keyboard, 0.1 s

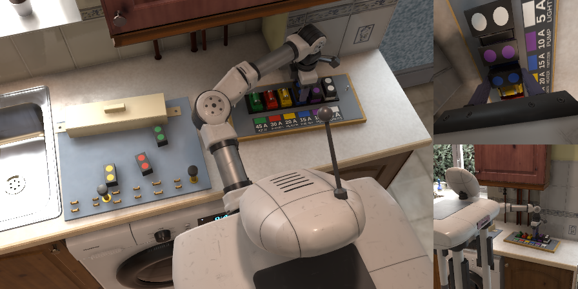R 250 1182 904, 1 100 0, 18 0 -98, 62. Base. Camera 1252, -1 86 51, 100 1 0

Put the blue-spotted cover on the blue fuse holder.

> r5 z15
